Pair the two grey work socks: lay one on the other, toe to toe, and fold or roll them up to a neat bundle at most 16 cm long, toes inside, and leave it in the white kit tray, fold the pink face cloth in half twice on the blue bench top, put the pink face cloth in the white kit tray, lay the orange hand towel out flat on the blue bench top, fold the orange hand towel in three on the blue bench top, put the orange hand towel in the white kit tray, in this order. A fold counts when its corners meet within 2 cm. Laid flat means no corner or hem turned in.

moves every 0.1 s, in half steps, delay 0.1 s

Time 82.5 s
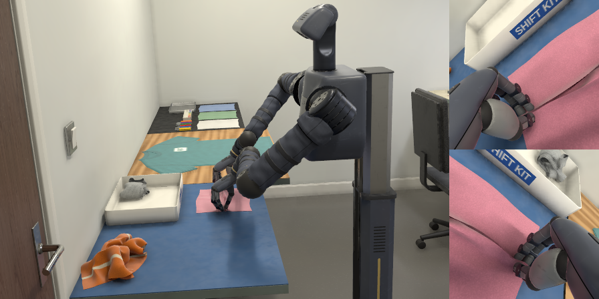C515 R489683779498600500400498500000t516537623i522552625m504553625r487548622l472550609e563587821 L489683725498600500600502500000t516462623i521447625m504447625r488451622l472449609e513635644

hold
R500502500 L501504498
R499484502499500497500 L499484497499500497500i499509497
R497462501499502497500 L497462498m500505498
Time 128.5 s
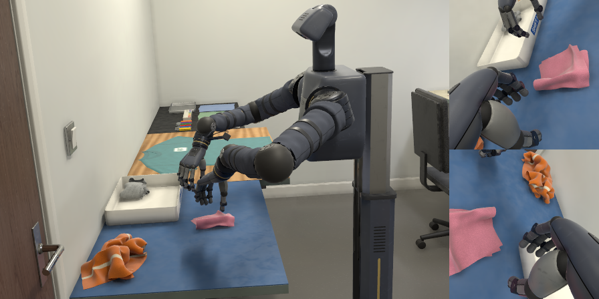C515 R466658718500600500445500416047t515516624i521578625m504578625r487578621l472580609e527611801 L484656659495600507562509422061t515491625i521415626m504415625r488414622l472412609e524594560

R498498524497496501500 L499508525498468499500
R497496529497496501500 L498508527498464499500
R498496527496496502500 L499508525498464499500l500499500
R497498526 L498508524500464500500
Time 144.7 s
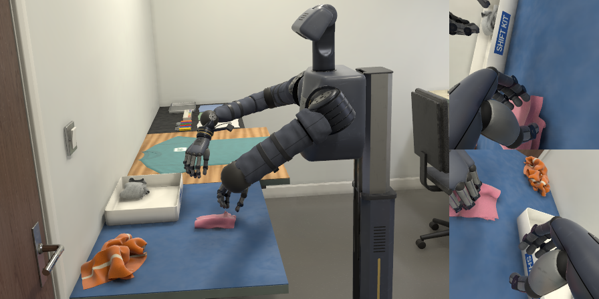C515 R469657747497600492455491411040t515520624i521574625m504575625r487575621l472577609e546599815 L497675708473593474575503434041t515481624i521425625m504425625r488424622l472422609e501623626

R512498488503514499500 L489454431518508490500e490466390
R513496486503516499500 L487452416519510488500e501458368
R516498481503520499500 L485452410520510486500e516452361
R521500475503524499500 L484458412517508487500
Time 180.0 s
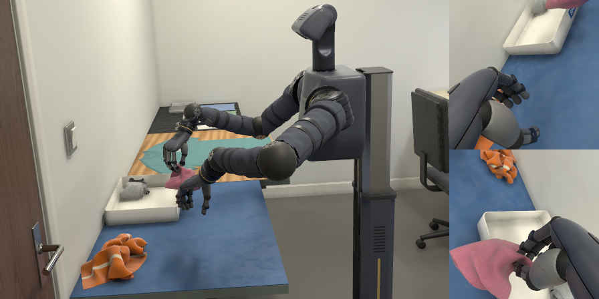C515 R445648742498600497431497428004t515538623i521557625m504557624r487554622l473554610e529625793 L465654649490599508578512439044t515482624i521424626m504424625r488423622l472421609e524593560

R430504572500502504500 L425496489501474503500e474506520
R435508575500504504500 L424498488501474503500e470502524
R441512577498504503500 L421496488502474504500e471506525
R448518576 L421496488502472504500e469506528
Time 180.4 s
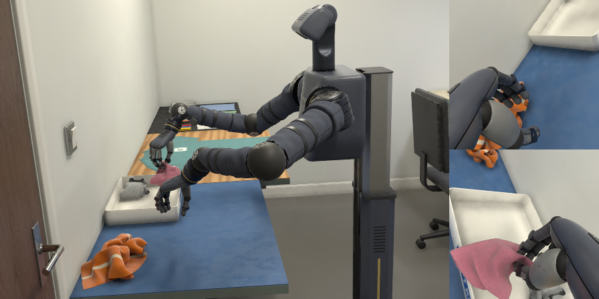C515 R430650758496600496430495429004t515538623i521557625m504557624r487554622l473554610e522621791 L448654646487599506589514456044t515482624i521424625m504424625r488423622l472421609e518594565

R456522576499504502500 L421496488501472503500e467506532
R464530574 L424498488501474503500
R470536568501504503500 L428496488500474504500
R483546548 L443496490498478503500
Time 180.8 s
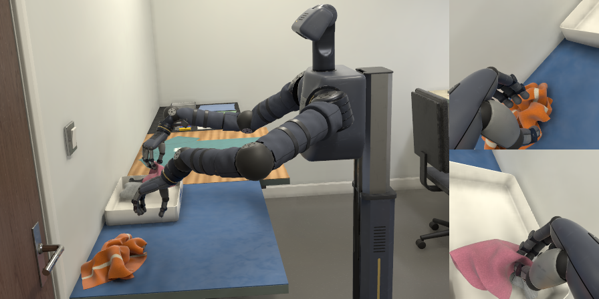C515 R421656774495600495428493431004t515538623i521557625m504557624r487554622l473554610e517618788 L431653644484599504596516475044t515482624i521424626m504424625r488423622l472421609e511596572

R498554527503502499500 L459498495499486502500
R505556515 L471498494501490503500
R507552511503500499500 L480498495501492503500
R505544512503500499500 L489500498
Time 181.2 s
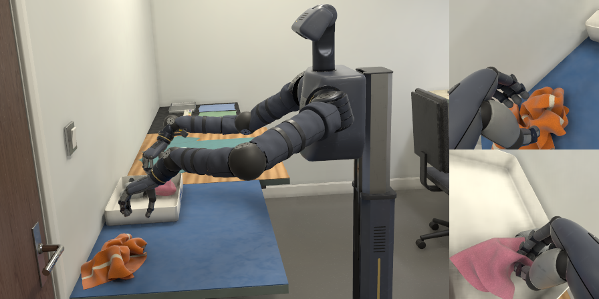C515 R422668779496600496428495431004t515538623i521557625m504557624r487554622l473554610e516620786 L424653642483599503597517484044t515482624i521424626m504424625r488423622l472421609e508597576

R502538513503500499500 L496500500
R502536513504500498500
R502534513 L500500500
R501532514501500498500
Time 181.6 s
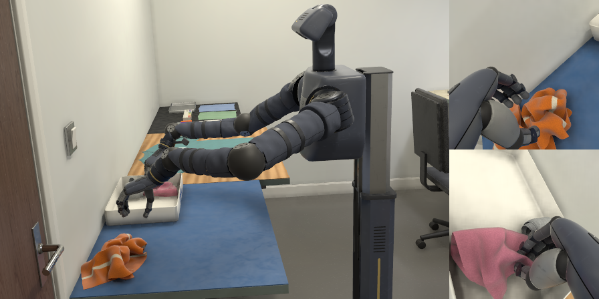C515 R422677782497600498428497431004t515538623i521557625m504557624r487554622l473554610e514620784 L423653642483598503597517484044t515482624i521424626m504424625r488423622l472421609e508597576

R499530513501500498500
R500520507
hold
hold
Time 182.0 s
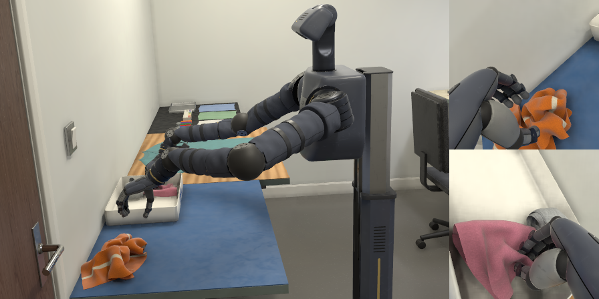C515 R422681784498600499428498431004t515538623i521557625m504557624r487554622l473554610e512619782 L423653642483598503597517484044t515482624i521424626m504424625r488423622l472421609e508597576

hold
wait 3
R500502500
hold
R500502500
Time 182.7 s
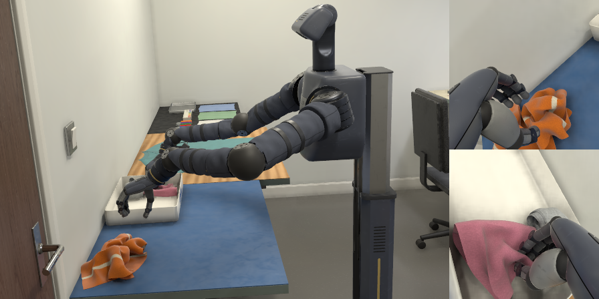C515 R422681784498600499428498431004t515538623i521557625m504557624r487554622l473554610e512619782 L423653642483598503597517484044t515482624i521424626m504424625r488423622l472421609e508597576

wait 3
Rt501511496i500494498m500498499r501500500l500502500
Rt501500500i500503500m500506501r500509501l499510501
Rt500485502i500515501m500514501r500514500l498517501
Rt500479502i500519501m500517501r500518500l500517500
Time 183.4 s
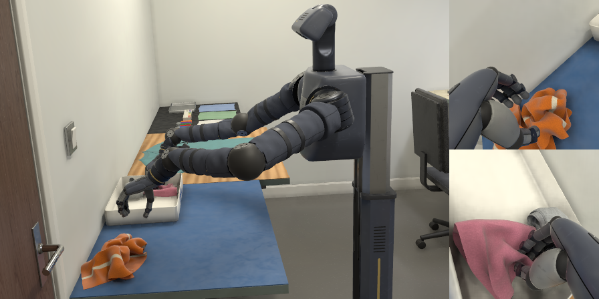C515 R422681784498600499428498431011t516536623i521561625m504563625r487561622l471563610e512619782 L423653642483598503597517484044t515482624i521424626m504424625r488423622l472421609e508597576

Rt499479501i500517500m500514500r501511499
Rt500489500i500509500m500507500r500510499l502509499
Rt500497500l501506499
Ri500501500
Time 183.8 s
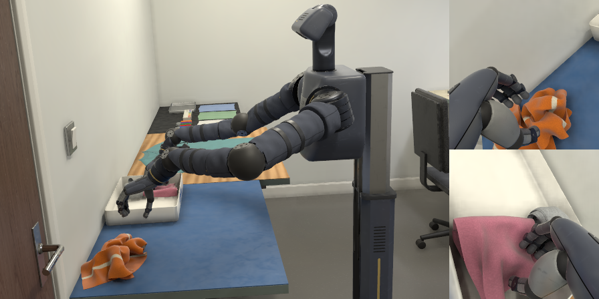C515 R422681784498600499428498431045t515517624i521577626m504576625r488575621l473577610e512619782 L423653642483598503597517484044t515482624i521424625m504424625r488423622l472421609e508597576

Ri500499500
hold
R500500500
R500502500
hold
R500502500
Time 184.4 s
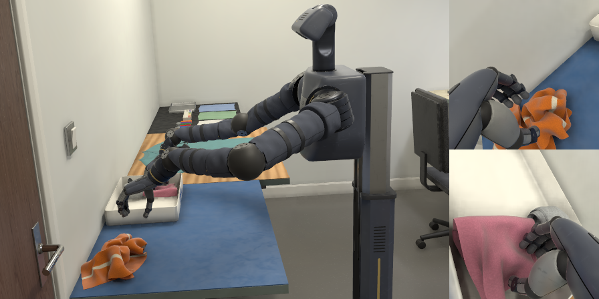C515 R422682784498600499428498431044t515517625i521576626m504576625r487577621l473579609e512619781 L423653642483598503597517484044t515482624i521424626m504424625r488423622l472421609e508597576

hold
R500504500
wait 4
R500504500
hold
R501506498t500500499
hold
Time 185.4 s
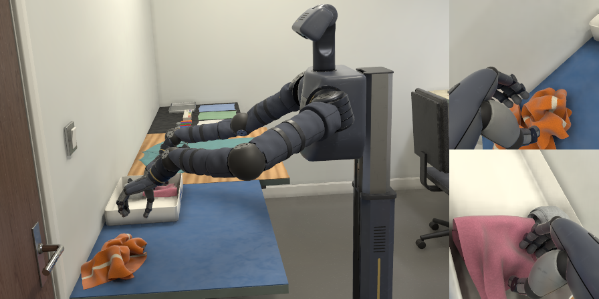C515 R422682783498600499428498431044t515517625i521576625m504576625r487577621l473579609e512619781 L423653642483598503597517484044t515482624i521424626m504424625r488423622l472421609e508597576

hold
hold
R500488500501500498500t500497500i500504500m500504500r500504500l500504500
R500474500t500496501i500506500m500506500
R499464502501502498500i500505500m500504500
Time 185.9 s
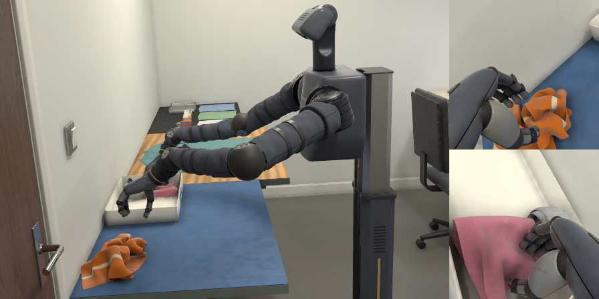C515 R422680783498600499428498431047t515516624i521578625m504578625r487579621l473581609e513619782 L423653642483598503597517484044t515482624i521424626m504424625r488423622l472421609e508597576

R498458503i500502500
R493450505497502501500
R489446507496504502500i500499500
R489452507496504502500
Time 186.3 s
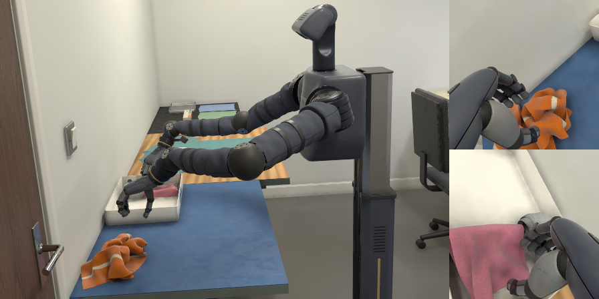C515 R421670784498600498426498432053t515513625i521581625m504581625r487581621l473583609e513617785 L423653642483598503597517484044t515482624i521424625m504424625r488423622l472421609e508597576

R490462508498504503500
R494478503
hold
hold
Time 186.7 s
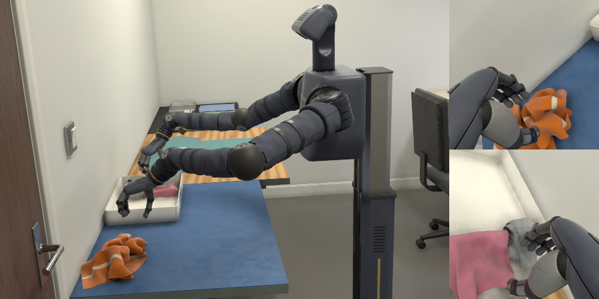C515 R419664785496600497425495434053t515513625i521580625m504581625r487581621l473583609e513615786 L423653642483598503597517484044t515482624i521424626m504424625r488423622l472421609e508597576

hold
R502482504497500501500 L488518500t500504500i500496500m500496500r500496500l500496500
R505460507 L476536498500498500500t500506500i500494500m500494500r500494500l501495500
R505450507499500502500 L470550499l500495500
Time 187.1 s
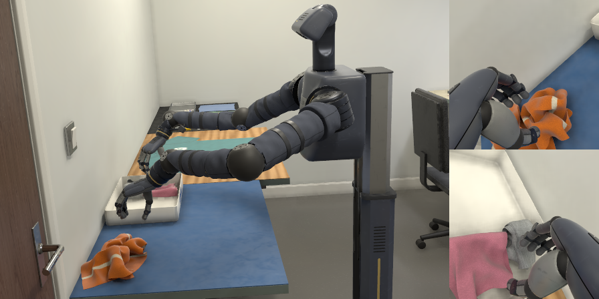C515 R419659786496600496425494434053t515513625i521580625m504581625r487581621l473583609e513614787 L420657642483599503597517485050t515485624i521421626m504421625r488420622l472418609e507599579

R505452507498500503500 L473556498
R504462505 L482556499
R505474503497500501500 L492552498
R504484500 L498550499
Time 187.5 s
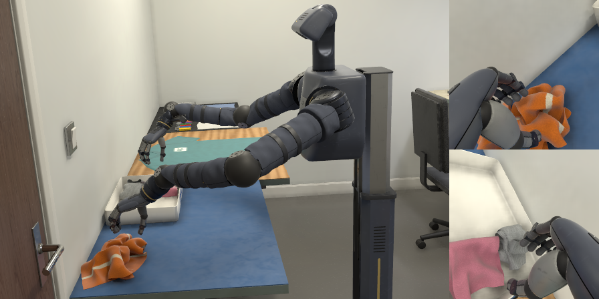C515 R420651787494600495425492434053t515513625i521580625m504581625r487581621l473583609e515613790 L416669642483599502597517485055t515488624i521418625m504418625r488417622l472415609e506605583

R502488501 L500552500e499520513
R502488501 L500548500
R503490502499500502500 L500542500
R502494501 L502524501
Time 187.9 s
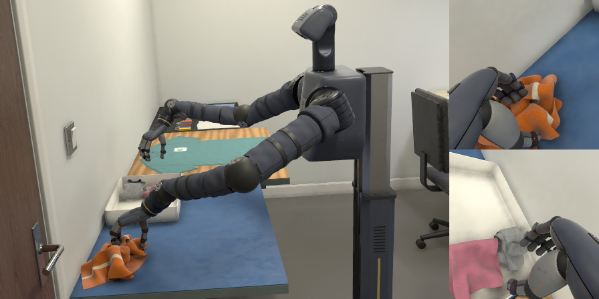C515 R421649787494600494425491434053t515513625i521580625m504581625r487581621l473583609e515613791 L416679642483599502597517485055t515488624i521418625m504418625r488417622l472415609e506610586

L502508501
hold
hold
hold
hold
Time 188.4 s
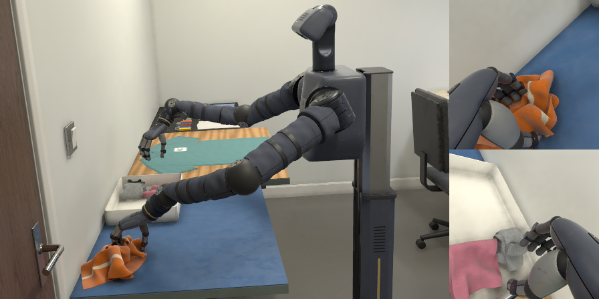C515 R421648787494600494425491434053t515513625i521580625m504581625r487581621l473583609e515613791 L416680642483598502597517485055t515488624i521418625m504418625r488417622l472416609e506611587

Lt500497500i500502500m500502500r500502500l500501500
Lt500493500i500505500m500505500r500505500l500505500
Lt500494500
Lt500495500i500505500m500505500r500505500l500505500
Lt500496500i500505500m500505500r500506500l500505500
Li500505500m500505500l500505500
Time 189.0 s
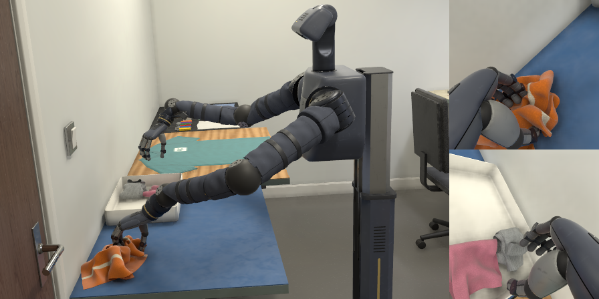C515 R421649787494600494425491434053t515513625i521580625m504581625r487581621l473583609e515613791 L416680642483598502597517485042t515481624i521424626m504424625r488424622l472422609e506611587

Lt500497500i500505500m500505500r500506500l500505500
Lt500497500i500506500m500505500r500506500l500505500
Lt500496500i500506500m500505500r500506500l500505500
Lt500496500i500506500m500505500r500506500l500505500
